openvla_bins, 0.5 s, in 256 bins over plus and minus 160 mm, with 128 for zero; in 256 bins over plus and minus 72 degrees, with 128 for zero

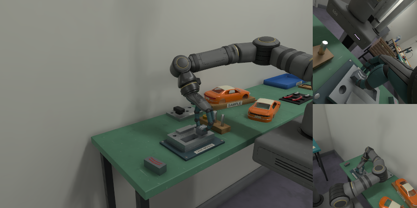R 157 74 794, 2 94 35, 57 28 -77, 27, tips 12 20 105, 20 59 106, 5 60 105. Base. Camera 413, -2 -94 -35

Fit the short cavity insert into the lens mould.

127 126 127 128 128 128 33 129 129 129 128 125 128 128 125 128 128 128 128
